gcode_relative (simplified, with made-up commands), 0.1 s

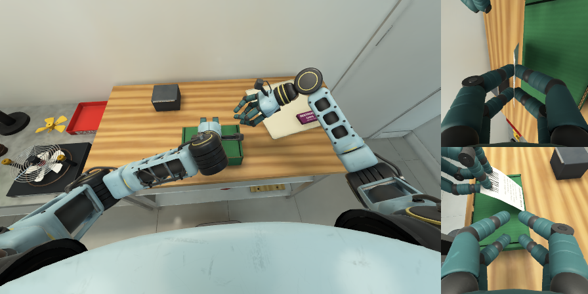R 484 -111 183, 9 77 -64, 99 -12 0, 9, tips 18 -13 131, 19 13 131, -19 13 131, -19 -13 131. L 441 -2 179, 76 -2 -64, -64 2 -76, 0, tips 19 5 129, 19 -5 130, -19 -6 130, -19 4 130. Base. Head -5 60. Camera 119 -8 617, 49 -4 -87, -9 -100 0

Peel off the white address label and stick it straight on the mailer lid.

T1 G91 G1 X1.0 Y8.5 Z-2.1
T2 G91 G1 X-3.7 Y-0.5 Z-7.8
T2 M100 (thumb) 0.0 3.1 2.0
T2 M100 (index) 0.0 -4.0 3.0
T2 M100 (middle) 0.0 -4.1 3.1
T2 M100 (ring) 0.0 4.1 3.0
